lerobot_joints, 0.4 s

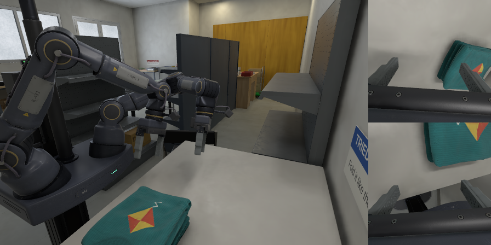R joints -50 51 2 85 -27 82 64, 364 66 970, 0 -40 -92, 0 -92 40, 110. L joints 44 57 77 88 -54 77 -128, 518 167 970, 3 -40 -92, 25 -88 39, 110. Torso joints 503. Base. Camera 771 -420 1302, -45 83 -33, 89 46 -3
{"right_j1.pos": -49.9, "right_j2.pos": 50.6, "right_j3.pos": 1.9, "right_j4.pos": 84.6, "right_j5.pos": -27.1, "right_j6.pos": 82.4, "right_j7.pos": 64.3, "right_grip.pos": 100, "left_j1.pos": 43.6, "left_j2.pos": 56.6, "left_j3.pos": 77.0, "left_j4.pos": 88.2, "left_j5.pos": -54.3, "left_j6.pos": 76.6, "left_j7.pos": -127.8, "left_grip.pos": 100, "t1.pos": 503.2, "forward.pos": 0.0, "left.pos": 0.0, "turn_left.pos": 0.0}

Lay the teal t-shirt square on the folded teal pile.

{"right_j1.pos": -50.0, "right_j2.pos": 46.9, "right_j3.pos": 3.5, "right_j4.pos": 86.6, "right_j5.pos": -25.0, "right_j6.pos": 80.2, "right_j7.pos": 64.8, "right_grip.pos": 100, "left_j1.pos": 47.0, "left_j2.pos": 51.2, "left_j3.pos": 76.5, "left_j4.pos": 87.6, "left_j5.pos": -52.7, "left_j6.pos": 80.6, "left_j7.pos": -126.3, "left_grip.pos": 100, "t1.pos": 503.2, "forward.pos": 0.0, "left.pos": 0.0, "turn_left.pos": 0.0}
